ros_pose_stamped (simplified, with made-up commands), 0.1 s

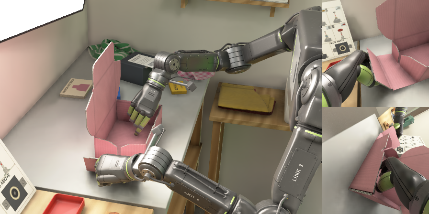R 527 -51 18, 36 -2 -93, 5 100 0, 19, tips 14 23 124, 15 71 125, 6 43 74, -10 41 66, -21 39 60. L 541 218 26, 18 -50 -85, -98 0 -21, 31, tips 15 -15 124, 15 -78 125, 6 -44 74, -10 -40 66, -22 -39 60. Base. Camera 232 1291 856, 15 -86 -48, -98 -19 3
right_pose: {position: {x: 0.5269, y: -0.0513, z: 0.0177}, orientation: {x: 0.023, y: 0.982, z: -0.005, w: 0.185}}
right_gripper: {position: 0.0187}
right_thumb: {thumb_x: 0.0145, thumb_y: 0.0234, thumb_z: 0.1245}
right_index: {index_x: 0.0148, index_y: 0.0708, index_z: 0.1254}
right_middle: {middle_x: 0.0065, middle_y: 0.0434, middle_z: 0.0742}
right_ring: {ring_x: -0.0095, ring_y: 0.0406, ring_z: 0.0656}
right_little: {little_x: -0.0212, little_y: 0.0388, little_z: 0.0597}
left_pose: {position: {x: 0.5408, y: 0.2183, z: 0.0261}, orientation: {x: 0.661, y: -0.698, z: 0.253, w: 0.108}}
left_gripper: {position: 0.0307}
left_thumb: {thumb_x: 0.0149, thumb_y: -0.0152, thumb_z: 0.1240}
left_index: {index_x: 0.0151, index_y: -0.0782, index_z: 0.1250}
left_middle: {middle_x: 0.0059, middle_y: -0.0436, middle_z: 0.0742}
left_ring: {ring_x: -0.0099, ring_y: -0.0399, ring_z: 0.0664}
left_little: {little_x: -0.0217, little_y: -0.0390, little_z: 0.0599}
base: {forward: 0.0000, left: 0.0000, turn_left: 0.000}

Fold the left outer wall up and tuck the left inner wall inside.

right_pose: {position: {x: 0.5252, y: -0.0525, z: 0.0027}, orientation: {x: 0.025, y: 0.984, z: -0.010, w: 0.176}}
right_gripper: {position: 0.0211}
right_thumb: {thumb_x: 0.0222, thumb_y: 0.0246, thumb_z: 0.1247}
right_index: {index_x: 0.0140, index_y: 0.0795, index_z: 0.1264}
right_middle: {middle_x: 0.0064, middle_y: 0.0428, middle_z: 0.0735}
right_ring: {ring_x: -0.0095, ring_y: 0.0406, ring_z: 0.0652}
right_little: {little_x: -0.0210, little_y: 0.0388, little_z: 0.0597}
left_pose: {position: {x: 0.5383, y: 0.1959, z: 0.0413}, orientation: {x: 0.628, y: -0.694, z: 0.352, w: -0.017}}
left_gripper: {position: 0.0305}
left_thumb: {thumb_x: 0.0150, thumb_y: -0.0154, thumb_z: 0.1240}
left_index: {index_x: 0.0151, index_y: -0.0782, index_z: 0.1260}
left_middle: {middle_x: 0.0058, middle_y: -0.0437, middle_z: 0.0737}
left_ring: {ring_x: -0.0100, ring_y: -0.0400, ring_z: 0.0656}
left_little: {little_x: -0.0215, little_y: -0.0391, little_z: 0.0600}
